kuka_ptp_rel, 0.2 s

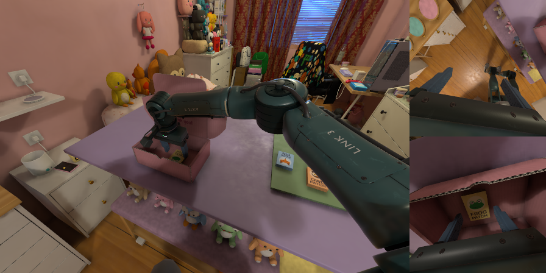R joints 98 1 -109 60 -85 78 -86, 574 -6 50, 16 -11 -98, 59 81 0, 70. L joints -13 125 29 91 125 -101 17, 391 408 311, 0 0 -100, 0 -100 0, 110. Torso joints 400. Base. Head -12 36. Camera 115 -18 443, 79 -17 -59, -21 -98 0

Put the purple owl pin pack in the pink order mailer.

R: PTP_REL {A1 4.07, A2 2.51, A3 1.59, A4 3.57, A5 1.77, A6 2.90, A7 0.29}
R: GRIP(79.1)
L: PTP_REL {A1 -0.10, A2 0.14, A3 0.06, A4 -0.07, A5 0.08, A6 0.01, A7 0.02}
